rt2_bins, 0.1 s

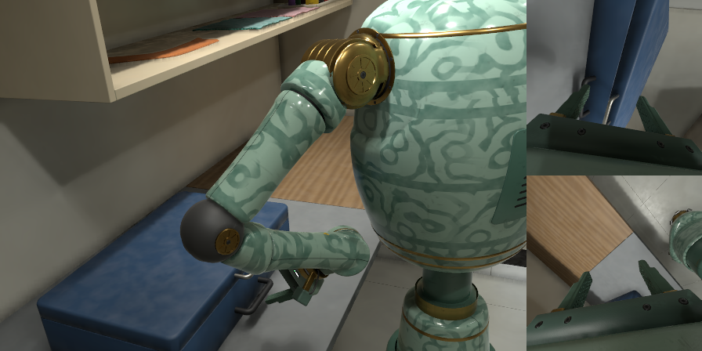R 383 -264 323, 37 5 -93, -93 0 -37, 80. L 181 343 146, 72 48 -50, 41 30 86, 80. Base. Camera -588 752 748, 80 -46 -39, -53 -85 -9

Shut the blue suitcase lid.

0 128 128 128 128 128 128 70 117 139 131 124 134 129 66 128 128 128
